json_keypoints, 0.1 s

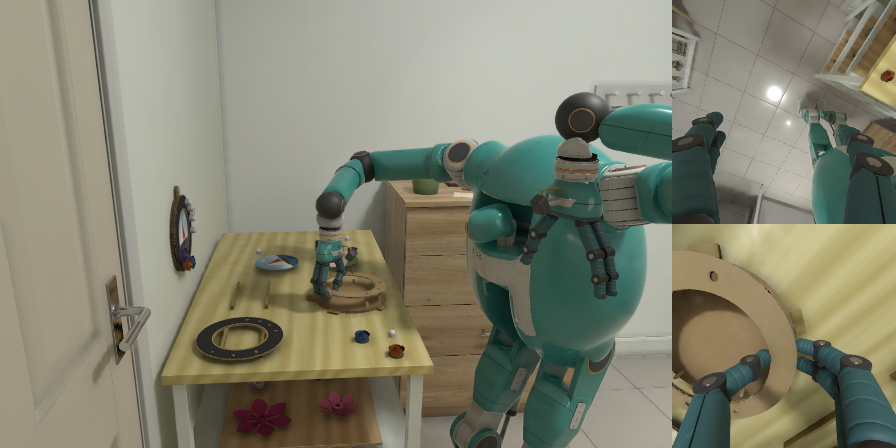R 398 -319 49, 0 -1 -100, 91 41 0, 24, tips 0 -22 145, 12 20 146, -12 20 146. L 307 322 314, -1 0 -100, 0 -100 0, 126, tips 0 75 145, 12 -74 147, -12 -74 147. Base. Camera 975 855 619, -43 -86 -28, -89 45 0
{"right": {"points": [397.4, -317.8, 168.8, 377.6, -328.1, 48.8, 417.7, -310.0, 48.7], "thumb": [0.0, -21.5, 144.9], "index": [11.5, 19.6, 145.9], "middle": [-11.5, 19.5, 146.0]}, "left": {"points": [308.4, 321.5, 434.0, 307.5, 248.5, 314.0, 306.9, 394.6, 314.0], "thumb": [0.0, 75.1, 145.4], "index": [11.5, -74.1, 146.5], "middle": [-11.5, -74.1, 146.5]}, "base": [0.0, 0.0, 0.000]}

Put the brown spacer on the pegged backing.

{"right": {"points": [397.4, -317.5, 156.0, 384.0, -324.5, 36.0, 410.7, -312.4, 36.0], "thumb": [0.0, -14.5, 142.8], "index": [11.5, 14.8, 145.1], "middle": [-11.5, 14.9, 145.2]}, "left": {"points": [308.6, 321.4, 433.8, 307.6, 248.4, 313.8, 307.1, 394.5, 313.9]}, "base": [-0.1, 0.0, 0.000]}
